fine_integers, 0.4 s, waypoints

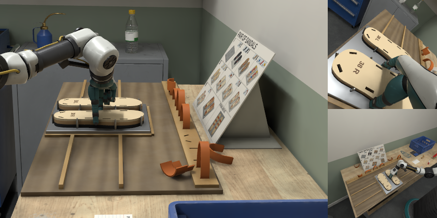R 646 -121 55, -2 1 -100, 65 76 -1, 86, tips 15 -2 126, 23 99 126, 6 100 125, -10 43 56, -22 42 51. Base. Camera -273 -1318 525, 68 68 -29, 71 -70 3
64562,-12141,5463,-10729,-29273,36,8642,1459,-164,12554,2325,9916,12639,567,10040,12522,-1009,4254,5579,-2197,4200,5087,0,0,0

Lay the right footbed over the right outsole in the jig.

64574,-12110,5483,-10727,-29277,26,9057,1453,-460,12545,2363,9866,12631,567,10340,12522,-1058,4209,5623,-2160,4199,5086,-5,-1,1
